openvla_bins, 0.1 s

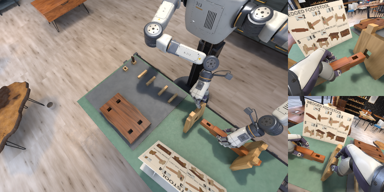R 312 43 804, 32 66 68, -74 62 -26, 10, tips 14 31 124, 16 67 125, 7 45 63, -10 43 56, -22 42 51. L 416 207 805, -23 13 96, 73 -63 26, 24, tips 16 -27 124, 20 -66 125, 4 -66 125, -12 -65 122, -28 -63 109. Base. Camera 946, -10 -46 -88

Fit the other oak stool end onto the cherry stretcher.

130 129 127 128 128 128 0 128 128 128 128 128 128 128 128 128 128 128 128 128 128 128 128 128 128 128 128 128 23 128 128 128 128 128 128 128 128 128 128 128 128 128 128 128 128 128 128
